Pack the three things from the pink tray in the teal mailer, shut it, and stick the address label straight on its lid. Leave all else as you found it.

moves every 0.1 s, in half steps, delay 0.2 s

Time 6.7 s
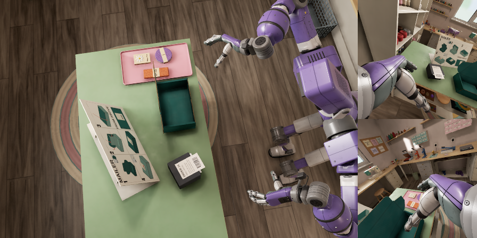C569 R526822447426561473468504595096t515488623i521606624m504606625r487607622e608801498 L571845316463568563576483563096t515512623i521394624m504394625r487393622e658857269

hold
B500499500
B501497501
B503494502
B504490503
B505487503
B507484504
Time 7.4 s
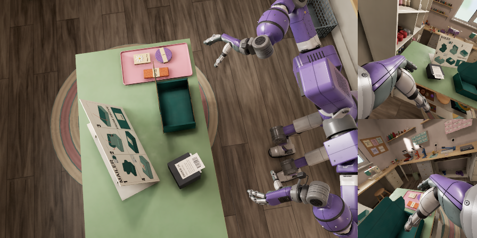C569 R525822447426561472468504595096t515488623i521606624m504606625r487607622e607801500 L571845317463568563576483563096t515512623i521394624m504394625r487393622e657857271

B508481505
B509478506
B510476507
B511474507
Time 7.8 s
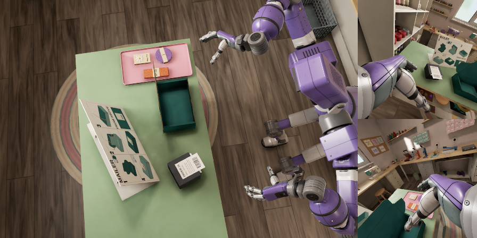C569 R520822451426561472467504594096t515488623i521606624m504606625r487607622e602801504 L568845321462568563575483564096t515512623i521394624m504394625r487393622e655857276

B512471508
B513468508
B514467509
B515466509
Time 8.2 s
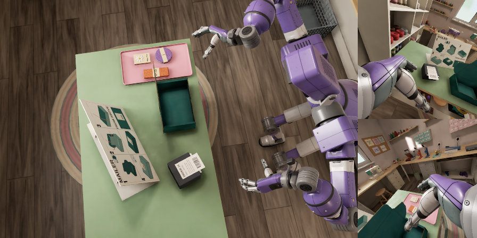C569 R511822459427561470464504593096t515488623i521606624m504606625r487607622e590801515 L562845330460568562574483566096t515512623i521394624m504394625r487393622e649857288

B515464510
B516463510
B516461511
B517460511
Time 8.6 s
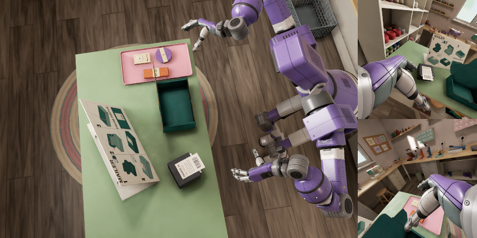C569 R500822468428562468462504592096t515488623i521606624m504606625r487607622e577801526 L554845340459568561572483568096t515512623i521394624m504394625r487393622e642857301

B517460511
B517460511
B517460511
B517460511
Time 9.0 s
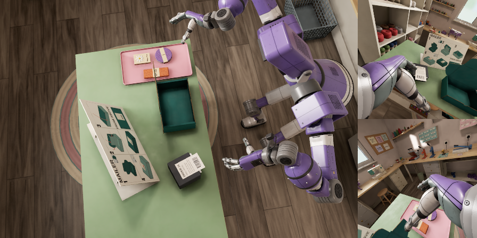C569 R487822477429561466459504591096t515488623i521606624m504606625r487607622e562801538 L545845351457568559569483570096t515512623i521394624m504394625r487393622e635857315

B516461510
B516462510
B516463510
B515464510
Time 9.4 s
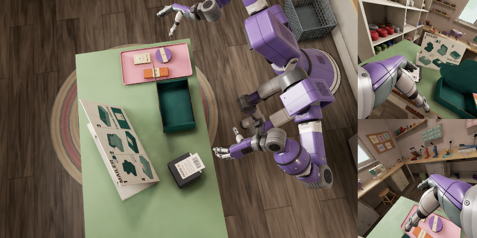C569 R475822485430562464456504590096t515488623i521606624m504606625r487607622e551801547 L537845361455568558567483572096t515512623i521394624m504394625r487393622e629857326

B514466510
B514467509
B513469508
B512471508
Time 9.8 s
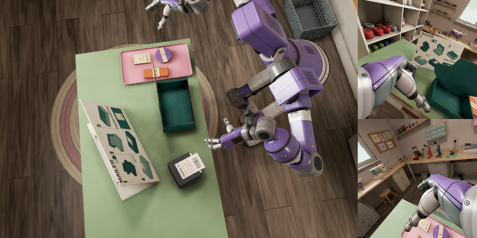C569 R461822494431561461453504588096t515488623i521606624m504606625r487607622e533801559 L528845372453568557565483574096t515512623i521394624m504394625r487393622e619857341

B511473507
B510477506
B509480506
B508482505
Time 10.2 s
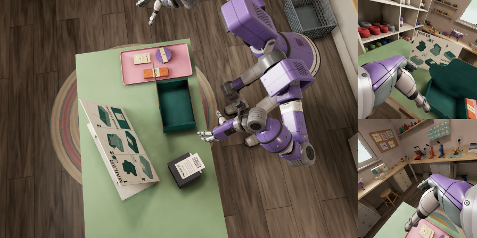C569 R452822500432562460451504587096t515488623i521606624m504606625r487607622e523801566 L521845379452568556563483575096t515512623i521394624m504394625r487393622e613857350

B506484504
B505487503
B503491503
B502494502
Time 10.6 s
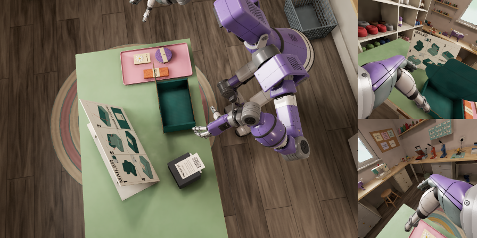C569 R446822503433562459450504587096t515488623i521606624m504606625r487607622e516801570 L516845384451568555562483576096t515512623i521394624m504394625r487393622e610857355

hold
hold
hold
hold
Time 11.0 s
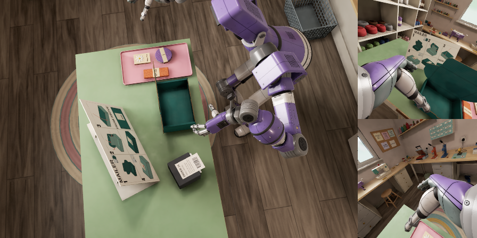C569 R444822504433561458450504586096t515488623i521606624m504606625r487607622e515801571 L515845385451568555562483577096t515512623i521394624m504394625r487393622e609857356

Ri499500500m500496500
Ri497500500m500476497r500484501
Ri496500500m501449480r500456492
Ri495500500m502445456r502438465
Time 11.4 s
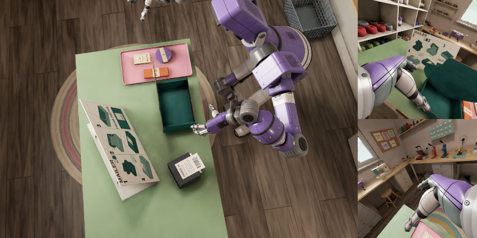C569 R444822504433561458450504586096t515488623i521606624m504604625r487606622e515801571 L515845385451568555562483577096t515512623i521394624m504394625r487393622e609857356

Rm502466457r503453448
Rm501488474r502479458
Rm501497492
Rm500499495r500499493
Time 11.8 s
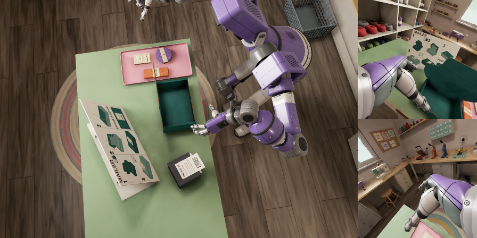C569 R444822504433561458450504586072t515488623i515605624m506545582r490540580e515801571 L515845385451568555562483577096t515512623i521394624m504394625r487393622e609857356

Rr500500496
R500502500500498500500
R506514498502492500500m500500499
R514530496504486500500
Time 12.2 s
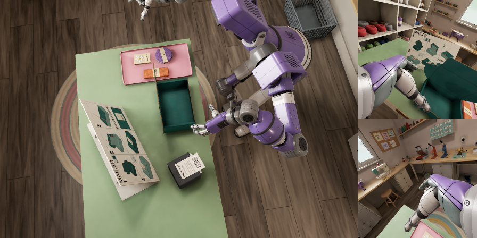C569 R444822504433561458450504586072t515488623i515605624m506544575r490540567e515802571 L515845385451568555562483577096t515512623i521394624m504394625r487393622e609857356

R518542496504476500500
R520550496506470500500
R520554496506466498500
R520552496506464498500
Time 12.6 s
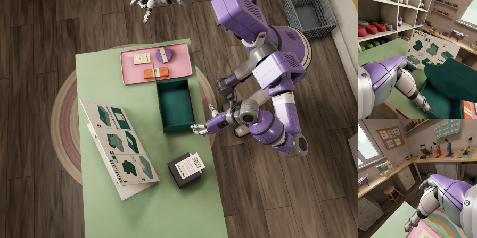C569 R447829503439563452439501579072t515488623i515605624m506543575r490540567e516810577 L515845385451568555562483577096t515512623i521394624m504394625r487393622e609857356

R518548496506462500500
R516544494508464500500
R516544494508464500500
R516544494506464500500
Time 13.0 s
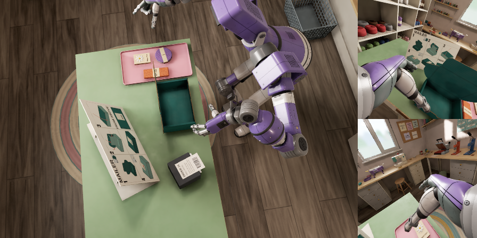C569 R452840502454566440420498560072t515488623i515605624m506543574r490540567e517827586 L515845385451568555562483577096t515512623i521394624m504394625r487393622e609857356

R512542496506464500500
R512540496508464498500
R512542496508462498500
R510542496506464498500
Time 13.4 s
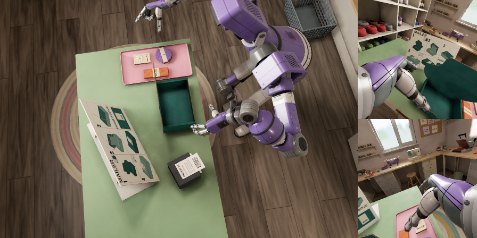C569 R455848500468569435409496540072t515488623i515605624m506543574r490540567e519840589 L515845385451568555562483577096t515512623i521394624m504394625r487393622e609857356

R510542496506464500500
R510542496506464500500
R510540496508464500500
R510542496508464500500
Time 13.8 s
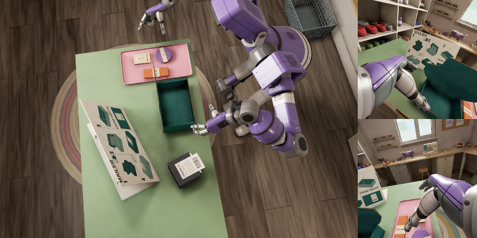C569 R459858499489573432401495510072t515488623i515605624m506543574r490540567e523857590 L515845385451568555562483577096t515512623i521394624m504394625r487393622e609857356

R510544496508464500500
R512546496506464498500
R512546496506462500500
R512546496506464500500e500490502
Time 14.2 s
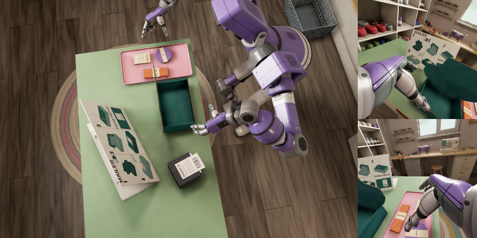C569 R461866498505576435401495487072t515488623i515605624m506543574r490540567e524861590 L515845385451568555562483577096t515512623i521394624m504394625r487393622e609857356

R512550494508464500500e494480502
R512552494508464500500
R512552494508464500500
R514554494506466500500
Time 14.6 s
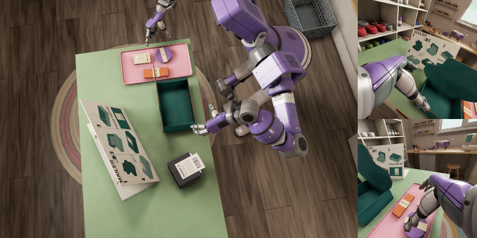C569 R465878497523579444409497458072t515488623i515605624m506543574r490540567e524859590 L515845385451568555562483577096t515512623i521394624m504394625r487393622e609857356

R512548496506474500500
R510536498504482500500
R504520498502490500500
hold
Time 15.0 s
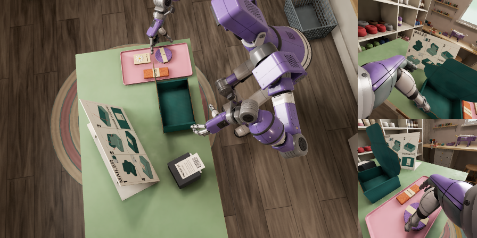C569 R468889497535582454421500439072t515488623i515605624m506543574r490540567e520851589 L515845385451568555562483577096t515512623i521394624m504394625r487393622e609857356

R500500500
hold
hold
hold
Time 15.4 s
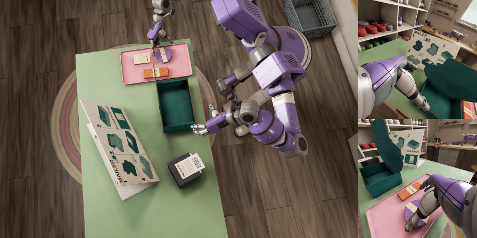C569 R469890497536582455422500437072t515488623i515605624m506543574r490540567e520849589 L515845385451568555562483577096t515512623i521394624m504394625r487393622e609857356

hold
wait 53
R500518500
R500534500e494478498
R502544498e490460494
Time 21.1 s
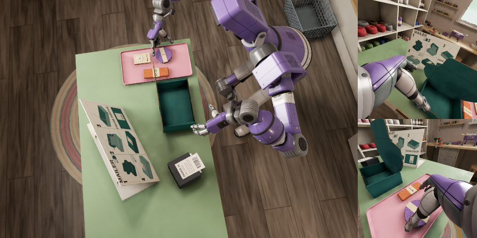C569 R469892497536582455422500437072t515488623i515605624m506543574r490540567e519849589 L515845385451568555562483577096t515512623i521394624m504394625r487393622e609857356

R502546498e482456492
R500542498
R500534500
R500528500
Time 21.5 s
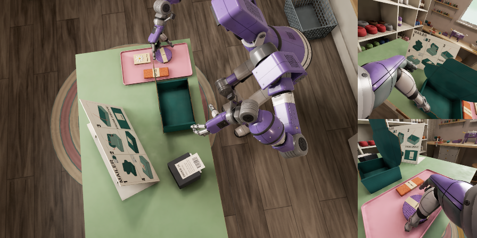C569 R469901496536582455422500437072t515488623i515605624m506543574r490540567e516841587 L515845385451568555562483577096t515512623i521394624m504394625r487393622e609857356

R500522500
R500514500
hold
hold
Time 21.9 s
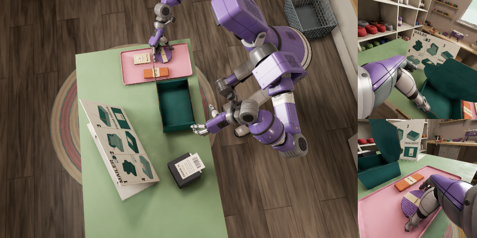C569 R469905496536582455422500437072t515488623i515605624m506543574r490540567e515840586 L515845385451568555562483577096t515512623i521394624m504394625r487393622e609857356

R500500500
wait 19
Rt500503501i500491502
Rt500509502i500490502
Rt500511501i500491501
Rt500506500i500495500
Rt500503501i500494501r500501499
